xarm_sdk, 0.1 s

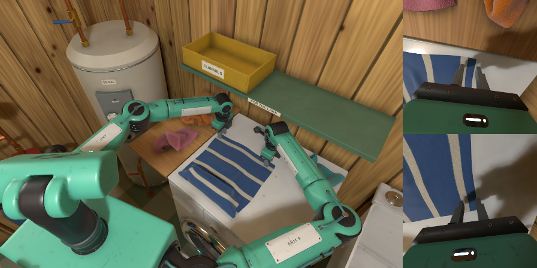R 670 -314 25, 3 -2 -100, 96 -27 3, 28. L 744 -61 27, 3 -1 -100, 96 -28 4, 28. Base. Camera 11 -306 899, 59 29 -75, 41 -91 -3
right.set_servo_cartesian([670.1, -313.5, 25.3, 178.0, 0.5, 74.1])
right.set_gripper_position(219)
left.set_servo_cartesian([744.1, -61.0, 26.7, 178.0, 0.0, 73.6])
left.set_gripper_position(213)
base.move(0.0, 0.0, 0.0)

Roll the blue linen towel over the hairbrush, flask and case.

right.set_servo_cartesian([670.8, -315.3, 23.0, 178.1, 0.5, 74.0])
left.set_servo_cartesian([745.6, -62.1, 25.5, 178.0, 0.0, 73.6])
base.move(0.1, 0.1, 0.0)
